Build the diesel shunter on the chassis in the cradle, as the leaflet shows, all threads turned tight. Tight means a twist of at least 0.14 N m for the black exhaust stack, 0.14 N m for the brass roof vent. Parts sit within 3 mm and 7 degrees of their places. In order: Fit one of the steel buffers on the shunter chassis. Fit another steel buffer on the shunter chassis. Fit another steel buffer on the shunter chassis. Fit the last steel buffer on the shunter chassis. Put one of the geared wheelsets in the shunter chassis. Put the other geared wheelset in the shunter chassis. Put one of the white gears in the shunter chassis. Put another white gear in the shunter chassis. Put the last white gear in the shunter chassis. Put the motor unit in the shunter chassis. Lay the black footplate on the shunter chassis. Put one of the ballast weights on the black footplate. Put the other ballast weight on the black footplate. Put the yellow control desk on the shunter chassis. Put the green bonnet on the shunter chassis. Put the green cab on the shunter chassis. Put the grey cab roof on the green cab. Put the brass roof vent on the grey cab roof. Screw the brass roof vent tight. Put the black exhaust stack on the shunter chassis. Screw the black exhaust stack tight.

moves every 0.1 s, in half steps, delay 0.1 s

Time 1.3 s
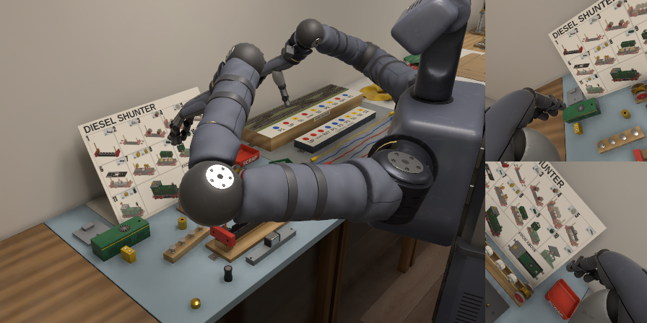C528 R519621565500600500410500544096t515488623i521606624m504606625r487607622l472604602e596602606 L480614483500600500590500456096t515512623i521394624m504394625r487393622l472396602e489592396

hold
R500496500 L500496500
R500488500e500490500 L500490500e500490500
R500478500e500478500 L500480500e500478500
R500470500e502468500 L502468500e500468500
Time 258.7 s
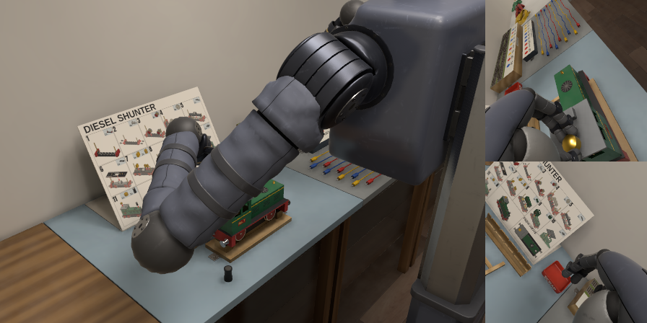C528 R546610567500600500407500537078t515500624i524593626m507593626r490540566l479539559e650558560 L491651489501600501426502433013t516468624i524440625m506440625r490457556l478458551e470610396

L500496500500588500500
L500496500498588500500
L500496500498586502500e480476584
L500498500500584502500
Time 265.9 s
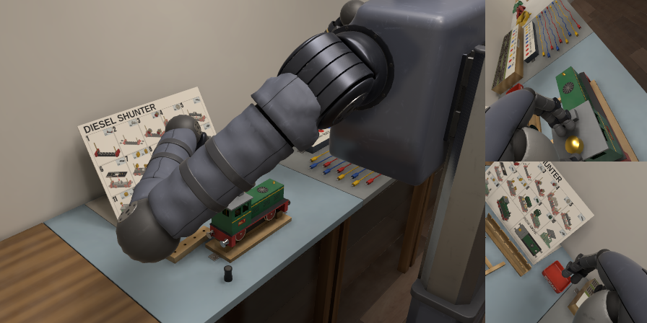C528 R547610567500600500407500537078t515500624i524593626m507593626r490540566l479539559e650558559 L490650490501600502452502412028t515474624i524431625m507431625r490459561l478461555e468607390

L498500498500416500500
L498500498500418500500t500501501
L498500498500416500500r500500502l500500502
L500500496498412500500
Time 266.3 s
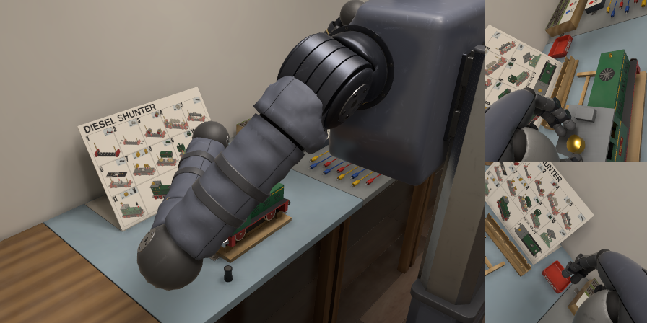C528 R547610567500600500407500537078t515500624i524593626m507593626r490540566l479539559e650558560 L490650489501600503513503401029t515475625i524431625m507431625r490459565l479461558e478615386

L504502498498406500500r500501501l500500502
L506502501496404500500t500495500i500503501m500505500
L506506501496416500500t500494500i500504501
L506508501496432500500t500494500i500505500m500505500
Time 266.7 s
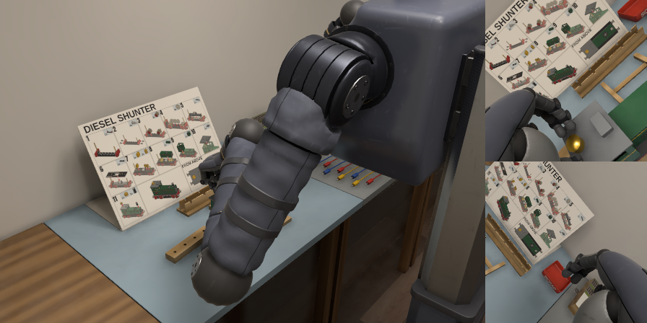C528 R547610567500600500407500537078t515500624i524593626m507593626r490540566l479539559e650558560 L490650489500600502573501432023t515472625i524433626m507435626r490460566l479461559e497629395

L504510500496454500500t500495500i500507500m500506500
L502508502496474500500t500495500i500507500m500505500
Lt500499500i500506500m500500499
Lt501494498i499502499m500502499
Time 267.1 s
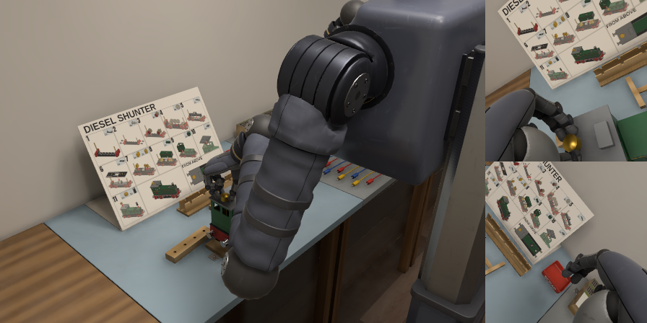C528 R546610567500600500407500537078t515500624i524593626m507593626r490540566l479539559e650558560 L491651489500600501587500451016t515469625i525439626m507438626r490460566l479461560e504632401

L500502500498504500500t501489496i499503498m500505498r500500498l500499498
L500502500500512500500r500500497l501500497
L500500498500530500500i499504498l501499497e467486474
L500498498502550500500r500500497l501499497
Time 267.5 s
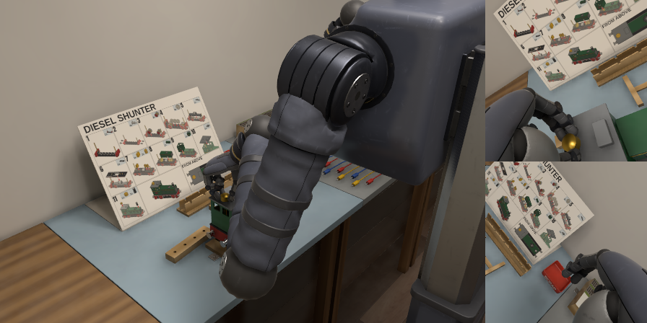C528 R547610567500600500407500537078t515500624i524593626m507593626r490540566l479539559e650558560 L491651489500600500581500441014t515468624i524439625m507438625r490460563l479461557e501631399

L498496498502574500500r500500497
L498496498502590500500t501490498i499505499l500500498
L496496500504594500500t500488497m499506498r500500497l500500498
L494496501504590500500t500487496i499507498m499507497l500500498
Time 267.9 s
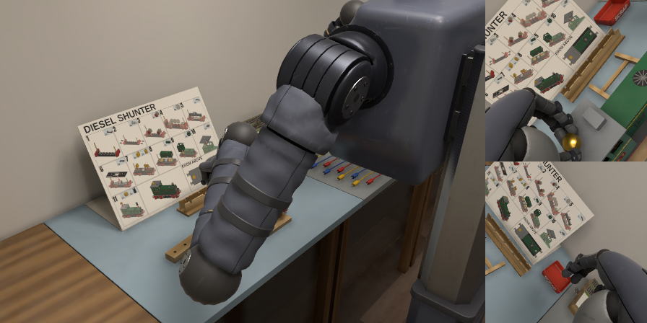C528 R546610567500600500407500537078t515500624i524593626m507593626r490540566l479539559e650558559 L491651489500600501530501405014t516468624i524438626m506438626r490460560l479460554e484620387

L494496501502586500500r500499497l500499498
L496496504502584500500l500499498
L497494506502582498500t499488496
L500494504502584498500m500505498r499499499l500499499
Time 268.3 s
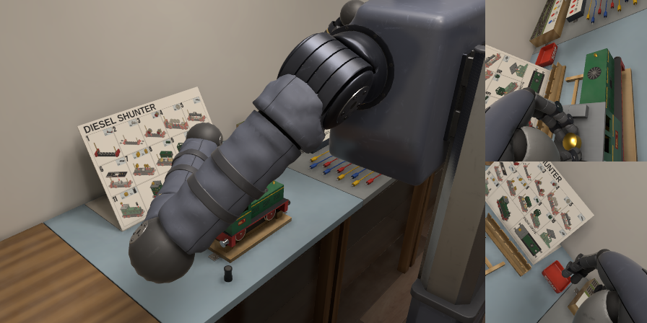C528 R547610567500600500407500537078t515500624i524593626m507593626r490540566l479539559e650558559 L490651489500600502467502406014t516467624i524438626m506439625r490459557l478459552e469607388

L502494504502586500500
L504494504502588500500
L504494502500594500500t498488496r500499499
L502496502500600500500
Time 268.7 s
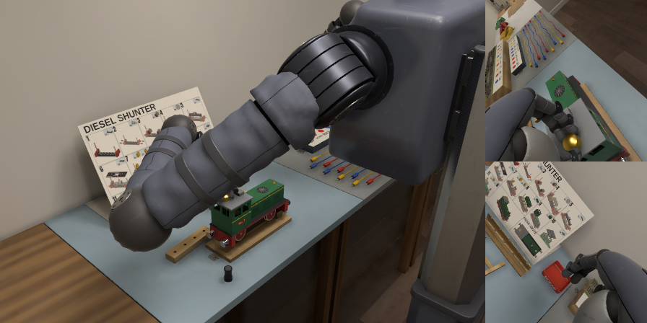C528 R546610567500600500407500537078t515500624i524593626m507593626r490540566l479539559e650558560 L490651489501600502416502446014t515468624i524439625m506439625r490458556l478458551e462602400

L502496502500602500500
L500496502498602500500
L500498502498602502500
L502498502498598502500
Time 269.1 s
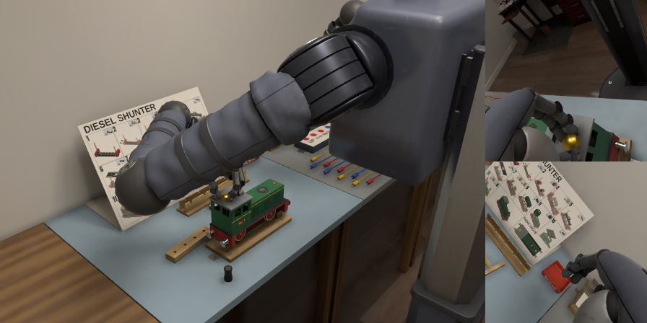C528 R546610567500600500407500537078t515500624i524593626m507593626r490540566l479539559e650558560 L490652489502600501402502521014t515467624i524439625m506439625r490458556l478458551e461600421

L502498500500582502500
L502500500500562504500e498470552
L502500500500534504500
hold
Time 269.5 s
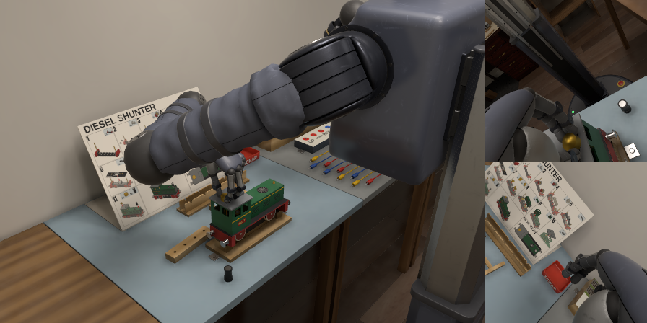C528 R547610567500600500407500537078t515500624i524593626m507593626r490540566l479539559e650558560 L490652490500600500422500562013t514467624i524439625m506439625r490458556l478458551e462595432

L500500498500502500500
hold
hold
L500500500500494500500t500491498i499505499m500504499
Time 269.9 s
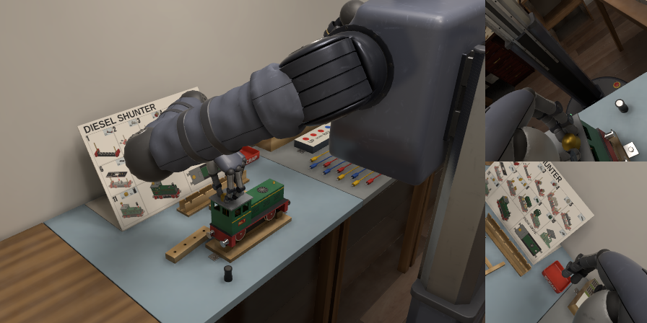C528 R546610567500600500407500537078t515500624i524593626m507593626r490540566l479539559e650558560 L490652490500600500422500563013t514467624i524439625m506439625r490458556l478458551e462595432

L500500500500484500500t500497499i500502499m500501499
L500496500500462500500t500501500i500499500m500499500
L500492500500440500500t500502500i500498500m500498500e487504452
L498490500500416498500t500503500i500497500m500497500e484506428
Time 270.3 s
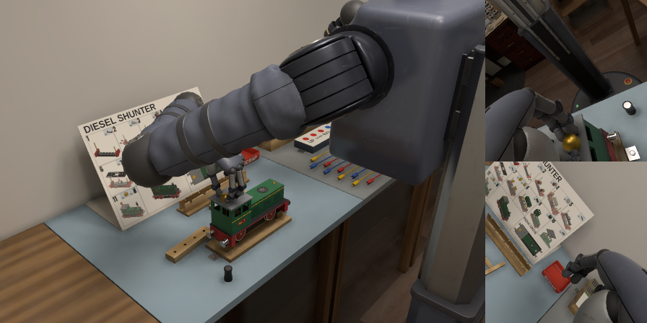C528 R546610567500600500407500537078t515500624i524593626m507593626r490540566l479539559e650558560 L490651490500600500408500539017t514469624i525437625m506437625r490458556l478458551e460596426

L498492498500398498500t500504500i500496500m500496500
L500498496500390496500t501505500i499495500m500495500r500500503l501502503
L502498498500390496500r500501504l500501503
L502498498500398498500r500502507l501502505
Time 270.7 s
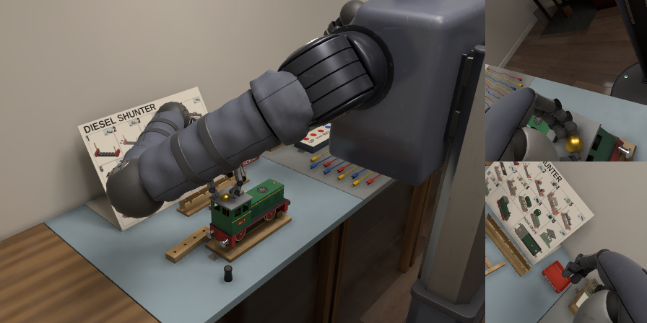C528 R546610567500600500407500537078t515500624i524593626m507593626r490540566l479539559e650558559 L490650489502600500408502461027t514474624i524432626m506432625r490458559l478459553e460599405

L504500500502406500500r500500504l500501503
L502500502502412500500r500500504
L500500500500414500500r500500502l500500502
L498500500500418500500m501500500r500500502
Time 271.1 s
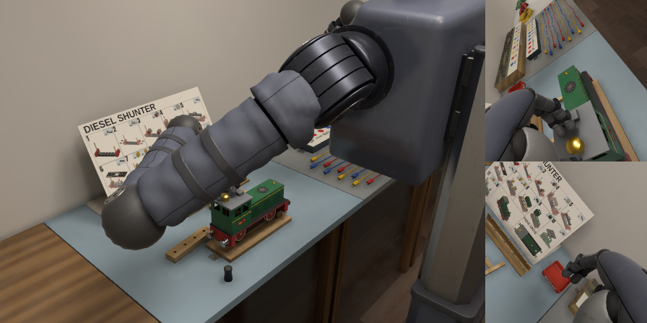C528 R547610567500600500407500537078t515500624i524593626m507593626r490540566l479539559e650558559 L490650490501600502454502411028t515475624i524431626m506432625r490459564l478460557e463600390

L498502500500420500500r500500502
L498502498500418498500l500500502
L498500496500416498500r500501501
L500500498498412500500
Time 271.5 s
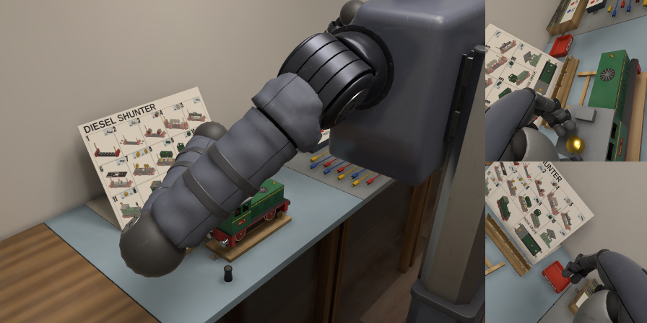C528 R546610567500600500407500537078t515500624i524593626m507593626r490540566l479539559e650558560 L490650489501600503514503401028t515475624i524431626m507432625r490459566l478460559e472610386

L504502498496410500500t500496500i500505500m500504500
L504506498496418500500t500495500i500506500m500505500l501501500
L504510500496430502500i500506500m500505500
L504510502496452502500t500496500i500506500m500505500
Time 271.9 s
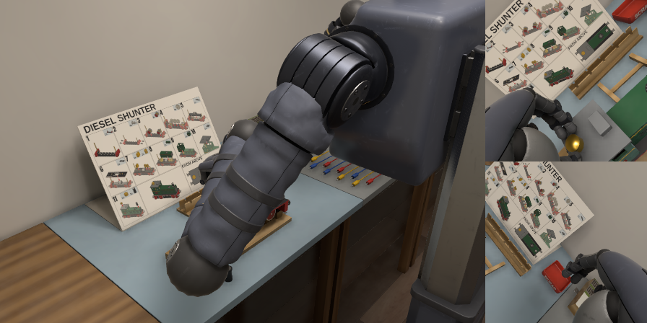C528 R547610567500600500407500537078t515500624i524593626m507593626r490540566l479539559e650558560 L490651489500600502569501427019t515471624i524437626m507436625r490460566l479461559e487624394

L502508500496472500500t500496500i500506500m500505500
L500506500496488500500t500501500i500506500m499500500
Lt501496499i499502499m499502499
L502504498498506500500t502491497i499503498m499504498r500500498l500499498
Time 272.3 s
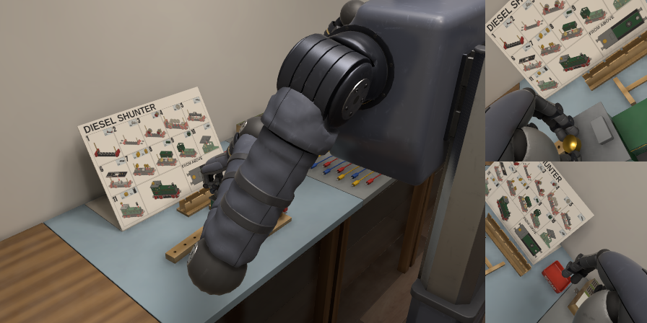C528 R546610567500600500407500537078t515500624i524593626m507593626r490540566l479539559e650558560 L491651489500600501577500437016t514471625i524441626m506438625r490460566l479461559e491626398

L502502498500512500500t502488497i498504498m500505498r500500497l501500497
L500498498500530500500t501492498i499504499l501500497
L500498498500552500500r500500497l501500497e448462464
L496496498502574500500i499505498r500500497
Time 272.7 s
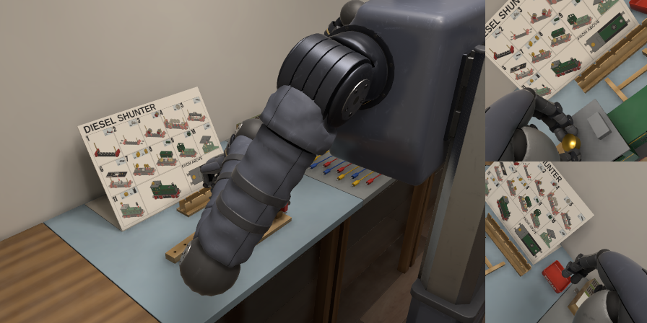C528 R547610567500600500407500537078t515500624i524593626m507593626r490540566l479539559e650558560 L491652489500600500561500420015t516468624i524439626m506438625r490460563l479461556e484622393

L496496498504588500500t500491497i499506497l500500498
L494496499504590500500t499490497i499507497m500505498r500500497l500500498
L494494501502586500500t498489497l500500498
L496494504502582500500t498490497r500499497l500499498
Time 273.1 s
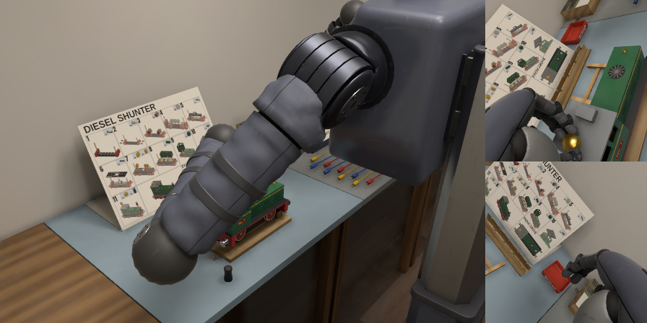C528 R547610567500600500407500537078t515500624i524593626m507593626r490540566l479539559e650558559 L490652489500600501499501400014t516468624i524439625m506439625r490460559l479461553e469607387

L498494504502580500500
L500494504502582498500l500499499
L500494504502584498500r499499499l500499499
L502494504502586498500
